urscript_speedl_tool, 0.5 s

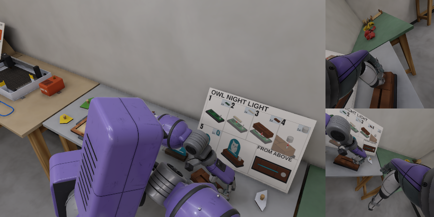R 85 648 372, 0 100 0, 94 0 35, 96, tips 15 -12 123, 21 106 124, 4 106 125, -13 107 122. L 191 828 553, 2 100 -3, -92 3 40, 13, tips 14 -31 124, 24 -59 125, 5 -60 125, -10 -43 56. Base. Camera 892, -2 62 78, 100 2 0

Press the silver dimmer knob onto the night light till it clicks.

speedl(in_tool([0.000, 0.000, 0.000, 0.00, 0.00, 0.00]), a=5) # right
rq_move(0) # right
set_thumb([0.000, 0.000, 0.000]) # right
set_index([0.000, 0.000, 0.000]) # right
set_middle([0.000, 0.000, 0.000]) # right
set_ring([0.000, 0.000, 0.000]) # right
speedl(in_tool([0.000, 0.000, -0.001, 0.00, 0.00, 0.00]), a=5) # left
rq_move(201) # left
set_thumb([-0.002, 0.036, 0.009]) # left
set_index([0.002, -0.021, 0.004]) # left
set_middle([0.000, -0.021, 0.006]) # left
set_ring([0.000, 0.000, 0.000]) # left
set_base([0.000, 0.000, 0.000])
